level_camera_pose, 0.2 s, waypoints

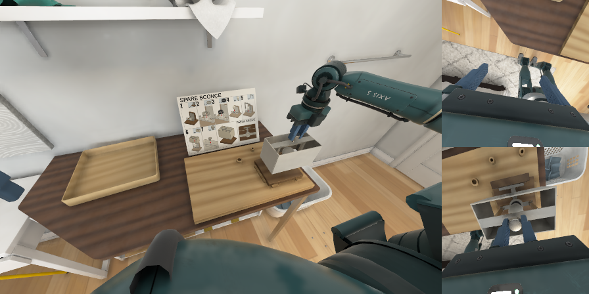R 269 330 417, -3 100 8, 95 0 31, 24. L -365 194 95, 0 100 0, 95 0 31, 110. Base. Camera 573, 0 68 73, 100 0 0
R567582354497600508595500531024 L409548274500600500595500531110 B500500500

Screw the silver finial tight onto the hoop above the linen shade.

R567583355497600508595500531000 L409549274
